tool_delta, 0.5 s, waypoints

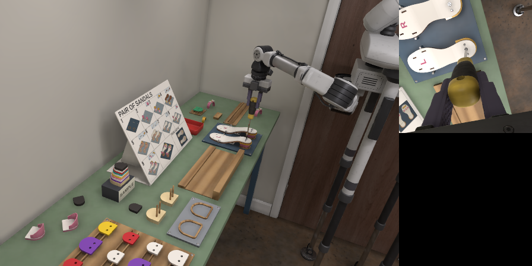R 295 534 1318, 0 100 1, 87 0 -48, 31. Base. Camera 761, 5 47 88, 99 -11 0

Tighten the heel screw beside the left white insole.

R499502500500500367491 B501500500
